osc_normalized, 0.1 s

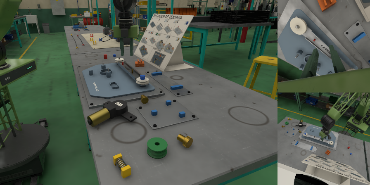R 891 -115 88, 0 0 -100, 100 -9 0, 34. Base. Camera 1014 -997 301, -7 90 -42, 100 7 -1

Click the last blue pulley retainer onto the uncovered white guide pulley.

[-0.059, 0.144, -0.001, 0.000, 0.000, 0.000, 0.35, 0.000, 0.000, 0.000]
